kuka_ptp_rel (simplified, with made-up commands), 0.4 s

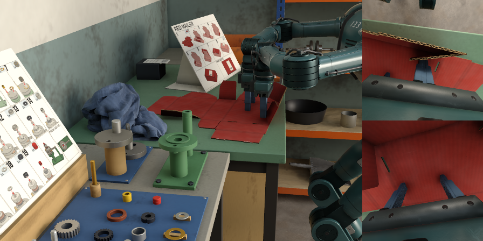R joints 85 12 -91 88 -95 88 -99, 449 12 15, 0 0 -100, 9 100 0, 80. L joints 86 43 -90 116 86 -89 68, 392 146 25, -1 0 -100, 8 100 0, 0. Torso joints 286. Base. Camera 309 1572 523, 23 -91 -34, -97 -24 -3

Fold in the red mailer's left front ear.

R: PTP_REL {A1 0.04, A2 0.02, A3 0.04, A4 -0.01, A5 0.05, A6 0.04, A7 -0.03}
L: PTP_REL {A1 0.95, A2 -0.58, A3 1.72, A4 -12.78, A5 1.58, A6 -1.39, A7 -12.35}
